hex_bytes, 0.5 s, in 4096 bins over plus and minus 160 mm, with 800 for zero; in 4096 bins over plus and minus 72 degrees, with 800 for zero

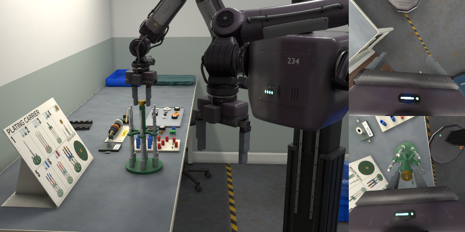R -127 393 1530, 0 100 -1, 95 0 -32, 40. L 102 344 888, 0 100 0, 70 0 -72, 110. Base. Camera 659, 0 28 96, 100 1 0

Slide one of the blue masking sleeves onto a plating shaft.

92E7AF6E3805809789C327FE806801800800800000800800800
